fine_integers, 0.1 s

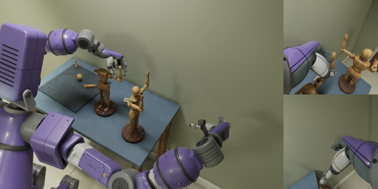R 311 -695 359, 67 47 -57, 57 -82 0, 96, tips 15 -12 123, 21 106 124, 4 106 125, -13 107 122. L 492 -268 303, -38 -45 -81, -77 64 0, 14, tips 15 -26 124, 16 -67 125, 7 -43 69, -10 -40 62. Base. Camera -340 -616 1094, 68 19 -71, 33 -94 6
31111,-69536,35889,-24479,-7633,-12741,9600,1497,-1205,12306,2110,10568,12423,397,10636,12531,-1253,10672,12161,49239,-26838,30315,10793,-23094,3503,1384,1531,-2599,12384,1557,-6700,12496,677,-4266,6859,-991,-4023,6165,0,0,0

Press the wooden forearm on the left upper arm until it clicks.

31096,-69534,35887,-24484,-7635,-12735,9600,1492,-1200,12307,2112,10562,12425,393,10631,12533,-1256,10666,12164,49248,-26834,30326,10797,-23090,3503,1516,1545,-2552,12383,1557,-6900,12496,677,-4266,7159,-993,-3954,6497,-3,-3,-1
